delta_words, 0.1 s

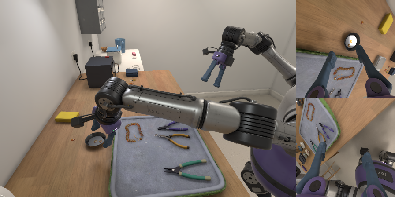R 277 301 699, -38 88 -27, 71 47 52, 100. L -158 383 446, -33 89 33, -63 -47 62, 57. Camera 465, 0 48 88, 100 1 0

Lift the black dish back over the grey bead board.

R right 0 L left 8 down 16 away 9 cw 3 close 34
